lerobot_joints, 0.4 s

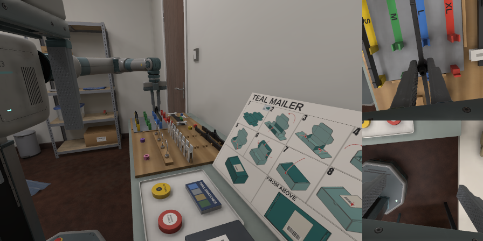R joints -17 128 20 120 122 -71 37, 456 -392 277, 0 0 -100, 0 -100 0, 128. L joints 94 70 -94 114 -90 91 -31, 515 425 121, 0 3 -100, 97 24 1, 17. Torso joints 708. Base. Camera 612 -589 352, 5 96 -29, 100 -6 -3
{"right_j1.pos": -16.7, "right_j2.pos": 128.3, "right_j3.pos": 19.7, "right_j4.pos": 120.4, "right_j5.pos": 122.1, "right_j6.pos": -71.5, "right_j7.pos": 37.5, "right_grip.pos": 100, "left_j1.pos": 94.3, "left_j2.pos": 69.6, "left_j3.pos": -94.1, "left_j4.pos": 114.4, "left_j5.pos": -90.2, "left_j6.pos": 90.6, "left_j7.pos": -31.5, "left_grip.pos": 14, "t1.pos": 708.1, "forward.pos": 0.0, "left.pos": 0.0, "turn_left.pos": 0.0}

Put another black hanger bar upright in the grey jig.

{"right_j1.pos": -16.9, "right_j2.pos": 128.3, "right_j3.pos": 19.7, "right_j4.pos": 120.4, "right_j5.pos": 122.0, "right_j6.pos": -71.4, "right_j7.pos": 37.5, "right_grip.pos": 100, "left_j1.pos": 94.0, "left_j2.pos": 81.9, "left_j3.pos": -94.3, "left_j4.pos": 118.9, "left_j5.pos": -91.7, "left_j6.pos": 91.2, "left_j7.pos": -39.2, "left_grip.pos": 0, "t1.pos": 708.4, "forward.pos": 0.0, "left.pos": -0.1, "turn_left.pos": 0.0}
